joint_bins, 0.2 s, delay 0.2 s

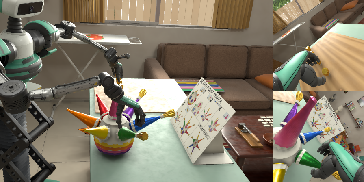R joints 77 35 -65 77 67 -64 -9, 642 -140 197, 11 -15 -98, 73 69 -2, 63, tips 15 8 124, 21 86 125, 4 86 125, -13 87 122, -28 89 109. L joints 90 98 -104 110 45 -82 123, 364 584 113, 16 4 -99, 13 -99 -2, 54, tips 15 -12 125, 21 -81 126, 4 -82 125, -13 -82 122, -28 -84 109. Torso joints 288. Base. Camera 938 -1227 801, -23 90 -37, 96 27 7

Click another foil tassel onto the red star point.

123 128 127 126 126 133 126 137 128 129 128 128 126 128 128 126 128 128 126 128 128 126 128 122 122 124 122 126 136 135 115 128 127 128 128 130 128 128 130 128 128 130 128 128 130 128 128 128 128 128
